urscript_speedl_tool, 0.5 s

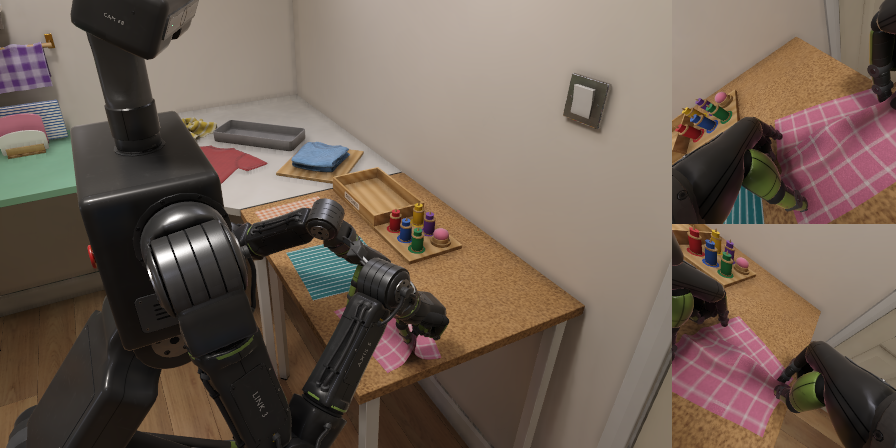R 131 681 711, -8 99 10, 86 2 52, 0, tips 15 39 124, 17 53 125, 6 45 63, -10 43 56, -22 42 51. L 69 714 859, -1 99 -17, -90 -8 -43, 64, tips 15 8 124, 15 -99 126, 6 -43 75, -10 -40 66, -22 -39 59. Base. Camera 731, -1 52 85, 100 1 0

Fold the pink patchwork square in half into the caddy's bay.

speedl(in_tool([0.000, 0.001, 0.000, 0.00, 0.00, 0.00]), a=5) # right
rq_move(254) # right
set_thumb([0.000, 0.000, 0.000]) # right
set_index([0.000, 0.000, 0.000]) # right
set_middle([0.000, 0.000, 0.000]) # right
set_ring([0.000, 0.000, 0.000]) # right
set_little([0.000, 0.000, 0.000]) # right
speedl(in_tool([0.005, -0.032, -0.002, 0.00, 0.00, 0.00]), a=5) # left
rq_move(77) # left
set_thumb([0.000, 0.000, 0.000]) # left
set_index([0.000, -0.003, -0.001]) # left
set_middle([0.000, 0.000, 0.000]) # left
set_ring([0.000, 0.000, 0.000]) # left
set_little([0.000, 0.000, 0.000]) # left
set_base([0.000, 0.000, 0.000])
